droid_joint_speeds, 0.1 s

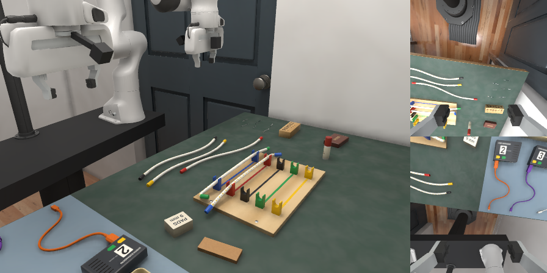R joints 7 -11 5 132 1 60 11, 529 -259 270, 0 0 -100, 0 -100 0, 80. L joints 5 -13 5 138 1 55 8, 512 284 243, 0 0 -100, 0 100 0, 80. Camera 1024 -620 397, -46 80 -38, 87 49 -1

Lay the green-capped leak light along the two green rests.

[0.00, 0.00, 0.00, 0.00, 0.00, 0.00, 0.00, 0.50, 0.00, 0.00, 0.00, 0.00, 0.00, 0.00, 0.00, 0.50]
